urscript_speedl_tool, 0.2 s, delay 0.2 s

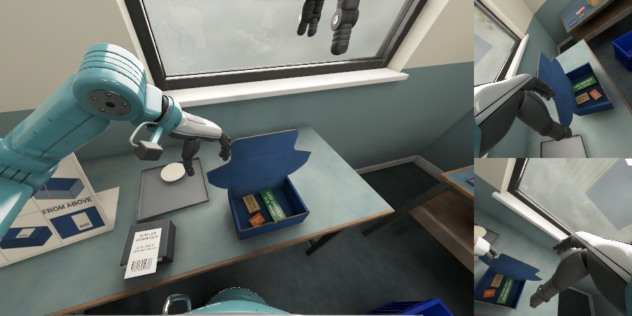R 108 34 260, 0 100 0, 0 0 100, 96, tips 15 -12 123, 21 106 124, 4 106 125. L -68 278 253, -3 100 -2, -80 -4 -60, 74, tips 15 -2 125, 21 -91 125, 4 -91 125. Base. Head 0 46. Camera 578, 0 72 69, 100 0 0

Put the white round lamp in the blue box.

speedl(in_tool([0.000, 0.000, 0.000, 0.00, 0.00, 0.00]), a=5) # right
rq_move(0) # right
set_thumb([0.000, 0.000, 0.000]) # right
set_index([0.000, 0.000, 0.000]) # right
set_middle([0.000, 0.000, 0.000]) # right
speedl(in_tool([-0.223, 0.048, 0.015, -0.02, 0.00, -0.10]), a=5) # left
rq_move(23) # left
set_thumb([0.000, 0.009, 0.000]) # left
set_index([0.000, -0.014, 0.000]) # left
set_middle([0.000, -0.009, 0.000]) # left
set_base([0.000, 0.000, 0.00])
set_head([0.00, 0.00])
